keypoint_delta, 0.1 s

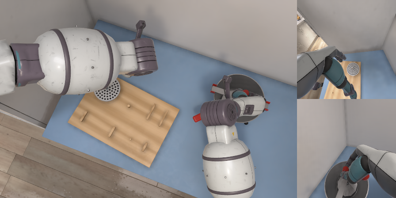R 351 955 279, 13 83 54, 97 0 -24, 6, tips 27 40 153, 25 77 155, 9 56 79. L -99 867 346, 17 97 19, 98 -18 2, 119, tips 21 14 152, 30 -130 154, 6 -130 154. Base. Camera 1156, 0 96 27, 100 0 0

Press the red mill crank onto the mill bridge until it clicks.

R496503502508502494496501497t501531488i504470488m500500500 L500500500 B500500500
